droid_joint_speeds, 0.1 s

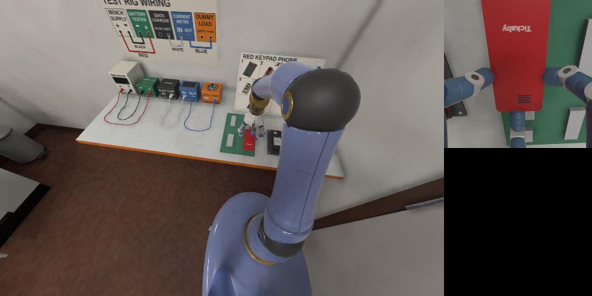R joints -11 18 -7 108 3 51 -48, 492 39 60, 5 0 -100, 64 77 3, 53, tips 0 -36 146, 31 18 146, -28 15 145. Torso joints 405. Base. Camera 12 155 618, 57 3 -82, 5 -100 0

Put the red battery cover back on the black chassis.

[0.36, -0.27, -0.09, 0.15, 0.08, -0.24, -0.52, 0.73, 0.000, 0.000, 0.000, 0.000, 0.000, 0.000, 0.000, 0.000, 0.000, 0.000, 0.000, 0.000, 0.00]
